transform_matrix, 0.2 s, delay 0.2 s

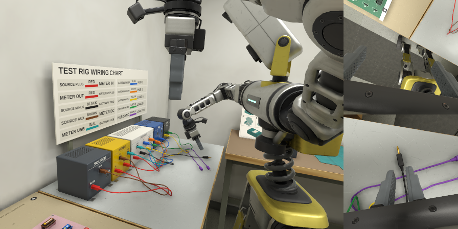R 214 -417 68, -50 -8 -86, -15 99 0, 19. L 343 242 423, 0 0 -100, 0 -100 0, 110. Base. Camera 329 635 453, 5 -98 -20, -100 -7 6
right matrix: -0.853 -0.149 -0.501 0.214 -0.128 0.989 -0.075 -0.417 0.506 0.000 -0.862 0.068; gripper: 0.019
left matrix: 1.000 0.000 0.000 0.343 0.000 -1.000 0.000 0.242 0.000 0.000 -1.000 0.423; gripper: 0.110
base: 0.000 0.000 0.000

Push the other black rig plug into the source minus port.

right matrix: -0.858 -0.140 -0.495 0.188 -0.123 0.990 -0.067 -0.421 0.499 0.003 -0.866 0.023
left matrix: 1.000 0.000 0.001 0.344 0.000 -1.000 0.000 0.242 0.001 0.000 -1.000 0.423
base: 0.000 0.000 0.001
